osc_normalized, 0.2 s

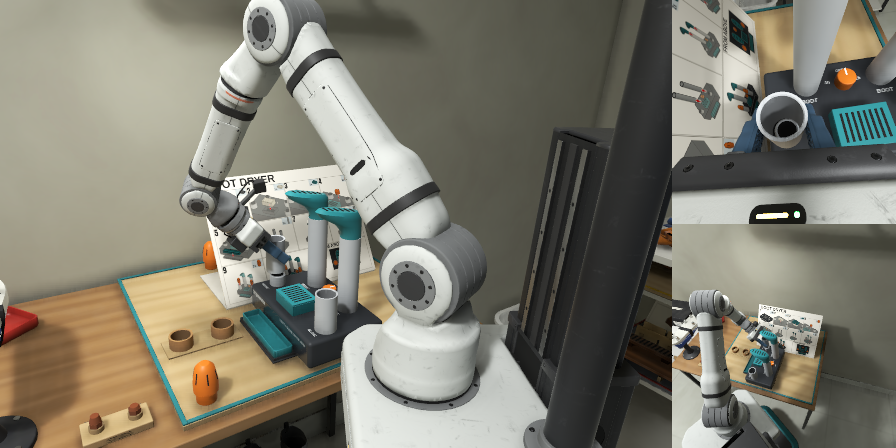R 291 -396 145, -65 -31 -69, -43 90 0, 41. Base. Camera 228 565 574, -6 -94 -35, -100 5 3

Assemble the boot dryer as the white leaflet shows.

[-0.013, -0.004, -0.006, 0.000, 0.000, 0.000, 0.44, 0.000, 0.000, 0.000]
